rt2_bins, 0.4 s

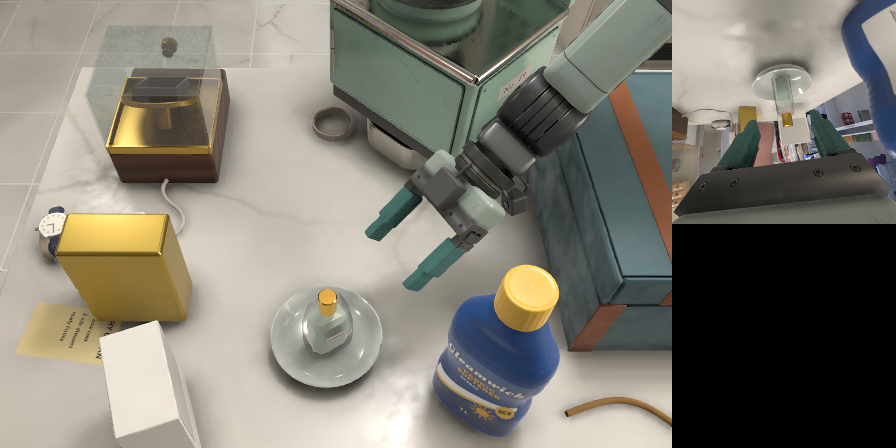R 294 187 132, 74 -20 -64, 26 97 0, 70. Camera 633 418 738, -42 -41 -81, -71 71 1

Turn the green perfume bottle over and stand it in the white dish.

1 128 128 128 128 128 128 64
